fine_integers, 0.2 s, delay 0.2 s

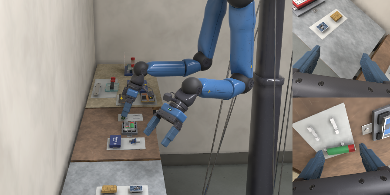R 532 -97 36, 34 2 -94, 14 99 7, 81. L 419 474 136, 60 33 -72, 56 -83 8, 94. Base. Camera 510 1962 751, -4 -95 -30, -100 4 -1
53215,-9719,3572,2136,27835,688,8124,41949,47390,13593,-26564,-8551,-10960,9400,0,0,0

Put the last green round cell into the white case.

53383,-9743,2927,2111,27828,710,8124,41931,47384,13600,-26563,-8551,-10965,9400,-5,-11,-2
